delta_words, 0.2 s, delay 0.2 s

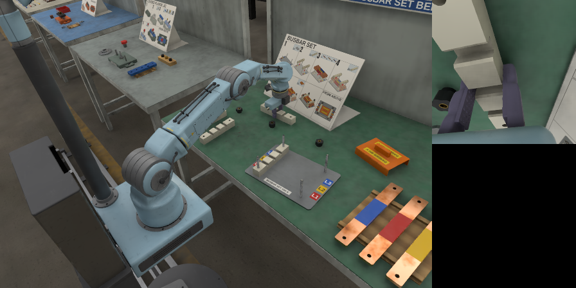R 191 803 1164, 0 100 0, 76 0 64, 30. Camera 824, -8 63 77, 99 12 0

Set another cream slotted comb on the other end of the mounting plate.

R right 6 up 55 near 49 cw 9 close 30
